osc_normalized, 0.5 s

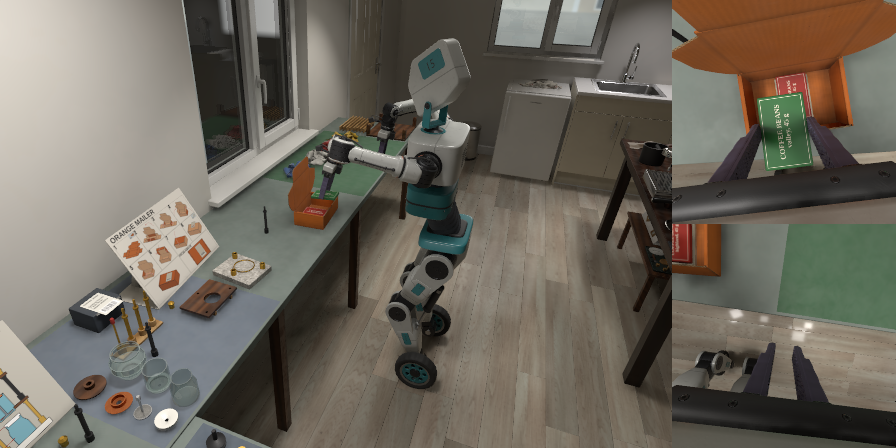R 359 -264 211, 13 0 -99, 0 -100 0, 28. L 517 78 150, 25 2 -97, 7 -100 -1, 74. Base. Camera -216 1752 1064, 32 -80 -51, -93 -38 1

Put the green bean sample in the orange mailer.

[0.000, 0.000, 0.000, 0.000, 0.000, 0.000, 0.57, 0.142, -0.133, -0.116, -0.002, 0.005, 0.024, -0.09, 0.000, 0.000, 0.000]
